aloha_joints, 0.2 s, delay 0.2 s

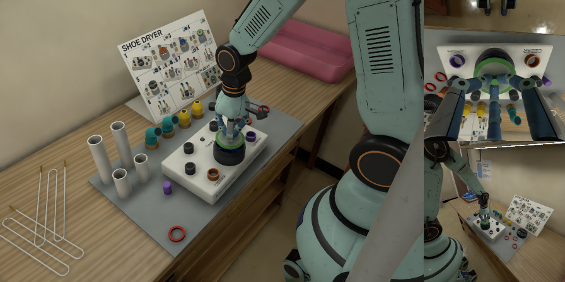R joints 2 14 129 0 32 -63, 362 -12 150, 0 0 -100, 49 87 0, 11, tips 0 -13 146, 12 7 146, -12 7 146. Torso joints 306. Base. Camera 2 531 756, 44 -56 -70, -78 -62 1
[0.032, 0.240, 2.245, 0.002, 0.554, -1.096, 0.08, 0.000, -0.013, 0.146, 0.012, 0.007, 0.146, -0.012, 0.007, 0.146, 0.306, 0.000, 0.000, 0.000]

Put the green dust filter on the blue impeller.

[0.030, 0.249, 2.249, -0.005, 0.542, -1.088, 0.00, 0.000, -0.005, 0.142, 0.003, 0.002, 0.140, -0.002, 0.001, 0.140, 0.306, 0.000, 0.000, 0.000]
